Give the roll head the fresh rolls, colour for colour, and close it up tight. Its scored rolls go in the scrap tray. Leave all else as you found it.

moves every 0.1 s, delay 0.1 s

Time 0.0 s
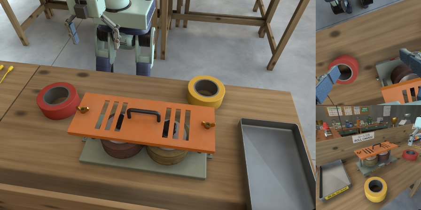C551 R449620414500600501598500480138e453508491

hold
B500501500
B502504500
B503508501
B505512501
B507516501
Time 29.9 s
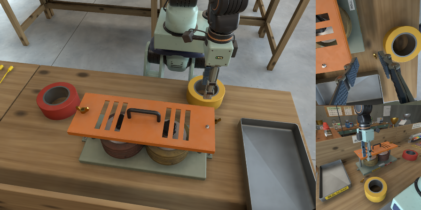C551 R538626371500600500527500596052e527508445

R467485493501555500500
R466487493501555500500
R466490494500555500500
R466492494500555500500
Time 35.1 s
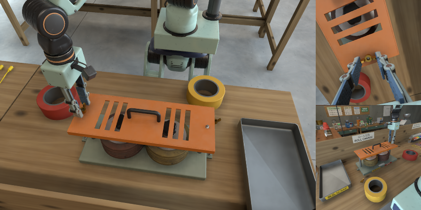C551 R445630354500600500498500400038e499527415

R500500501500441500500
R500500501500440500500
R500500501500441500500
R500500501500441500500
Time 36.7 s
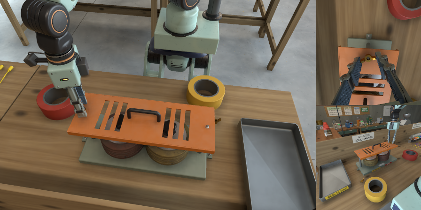C551 R445630354500600500461500592038e480529429

R499500501500444500500
R499500500500465500500
R499500500499488500514
hold
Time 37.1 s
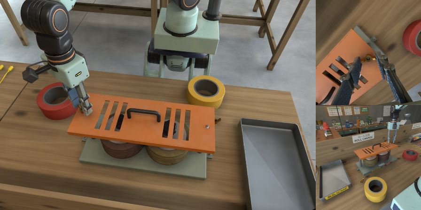C551 R445630354500600500420500559038e476530431

R499500500500500500500
hold
R501500500
hold
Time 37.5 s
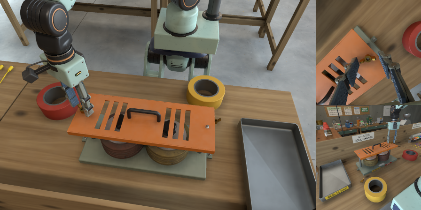C551 R445630354500600500419500559052e476530431

hold
hold
R500500500500525500500
R500500500500550500500
R501500499500559499500
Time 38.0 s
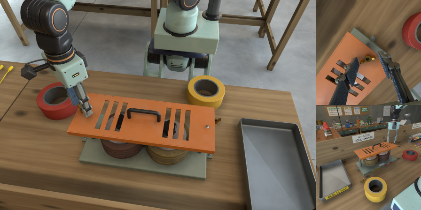C551 R445630355500600500446500584052e479529430

R500500500500559499500
R499500500500560500500
R500500500500559500500
R501499500500560500500
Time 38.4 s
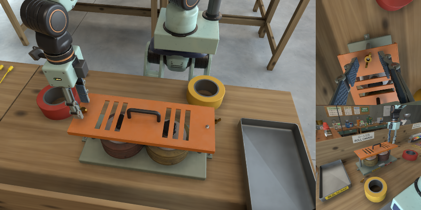C551 R445630354500600500532500595052e484527426

R500500500500560500500
R500500500500560500500
R500500500500559500500
R500500500500559499500
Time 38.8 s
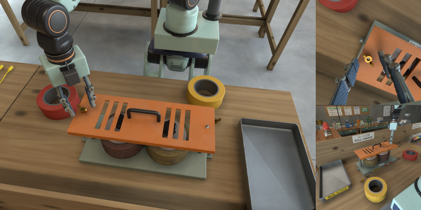C551 R445630355500600500594500534052e490526423

R500500500500559499500
R500500500500560500500
R500500499500559500500
R500500500500559500500
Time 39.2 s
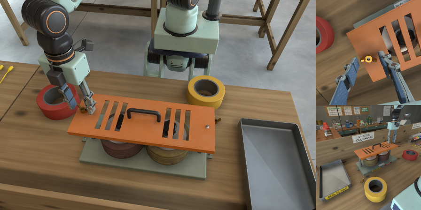C551 R445630354500600500585500447052e494526419

R500500500500559499500
R500500500500560499500
R500500500500560500500
R500500500500560500500
